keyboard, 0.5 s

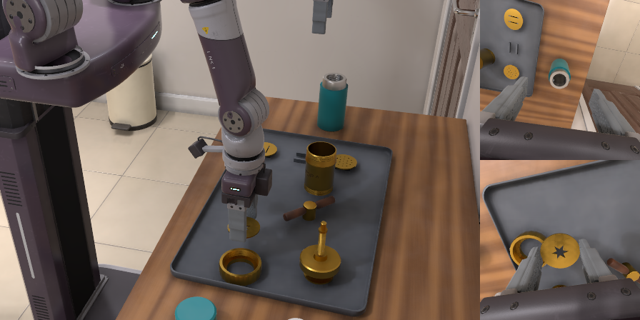R 6 683 844, 0 100 1, 29 -1 96, 57. L 184 480 1308, 0 100 0, 25 0 97, 94. Base. Camera 749, 0 55 84, 100 0 0

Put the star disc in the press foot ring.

R> a3 r3 s53 x10 L> s1
